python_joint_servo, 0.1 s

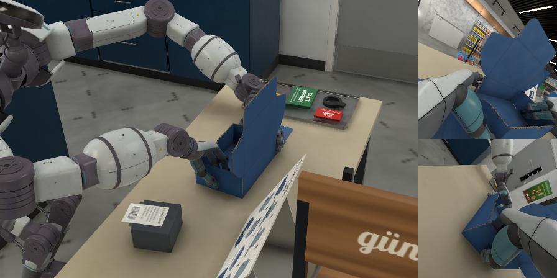R joints 133 48 -104 104 82 -35 -22, 827 -107 37, 42 -7 -90, 26 96 4, 18, tips 21 38 152, 29 78 154, 6 75 153. L joints 132 40 -125 72 23 39 140, 900 113 39, -26 -88 -39, -95 30 -5, 119, tips 13 27 146, 34 -157 138, 6 -153 149. Torso joints 274. Base. Camera 1119 -1366 1084, -20 80 -57, 98 21 -4
right.servo_j([2.328, 0.842, -1.814, 1.818, 1.428, -0.617, -0.379])
right.gripper.move(0.018)
right.move_thumb(0.021, 0.038, 0.152)
right.move_index(0.029, 0.078, 0.154)
right.move_middle(0.006, 0.075, 0.153)
left.servo_j([2.306, 0.705, -2.174, 1.265, 0.395, 0.683, 2.438])
left.gripper.move(0.119)
left.move_thumb(0.013, 0.027, 0.146)
left.move_index(0.034, -0.157, 0.138)
left.move_middle(0.006, -0.153, 0.149)
torso.move(0.274)
base.move(0.000, 0.000, 0.000)

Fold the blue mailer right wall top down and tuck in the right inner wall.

right.servo_j([2.327, 0.857, -1.821, 1.843, 1.367, -0.614, -0.324])
right.gripper.move(0.000)
right.move_thumb(0.026, 0.060, 0.146)
right.move_index(0.029, 0.059, 0.148)
right.move_middle(0.006, 0.070, 0.151)
left.servo_j([2.309, 0.702, -2.179, 1.263, 0.392, 0.683, 2.444])
left.move_thumb(0.015, 0.017, 0.150)
left.move_index(0.034, -0.152, 0.142)
left.move_middle(0.006, -0.148, 0.151)
